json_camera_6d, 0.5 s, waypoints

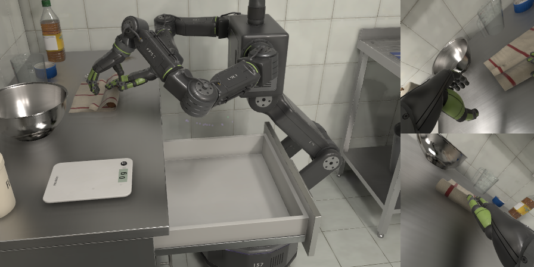R -264 -135 1553, -32 85 42, -95 -25 -20, 30, tips 56 104 74, 27 143 96, 5 153 102, -17 144 98, -39 123 85. L -298 -148 1299, 1 86 51, 100 -6 7, 62, tips 15 -8 125, 21 -85 125, 4 -85 125, -13 -85 122, -28 -87 109. Base. Camera 1572, -1 -86 -51
{"right": {"position": [-0.264, -0.135, 1.553], "rotation": [0.067, 0.460, -0.886, -0.947, -0.251, -0.202], "gripper": 0.030, "thumb": [0.056, 0.104, 0.074], "index": [0.027, 0.143, 0.096], "middle": [0.005, 0.153, 0.102], "ring": [-0.017, 0.144, 0.098], "little": [-0.039, 0.123, 0.085]}, "left": {"position": [-0.298, -0.148, 1.299], "rotation": [-0.094, -0.504, 0.859, 0.995, -0.061, 0.074], "gripper": 0.062, "thumb": [0.015, -0.008, 0.125], "index": [0.021, -0.085, 0.125], "middle": [0.004, -0.085, 0.125], "ring": [-0.013, -0.085, 0.122], "little": [-0.028, -0.087, 0.109]}, "base": [0.000, 0.000, 0.000]}

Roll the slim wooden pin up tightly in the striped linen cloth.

{"right": {"position": [-0.264, -0.134, 1.553], "rotation": [0.067, 0.457, -0.887, -0.949, -0.245, -0.198], "gripper": 0.030, "thumb": [0.056, 0.104, 0.074], "index": [0.027, 0.143, 0.097], "middle": [0.005, 0.154, 0.102], "ring": [-0.017, 0.144, 0.098], "little": [-0.041, 0.125, 0.080]}, "left": {"position": [-0.298, -0.148, 1.299], "rotation": [-0.094, -0.504, 0.858, 0.995, -0.061, 0.074], "gripper": 0.062, "thumb": [0.015, -0.008, 0.125], "index": [0.021, -0.085, 0.126], "middle": [0.004, -0.086, 0.125], "ring": [-0.013, -0.086, 0.122], "little": [-0.028, -0.088, 0.109]}, "base": [0.000, 0.000, 0.000]}
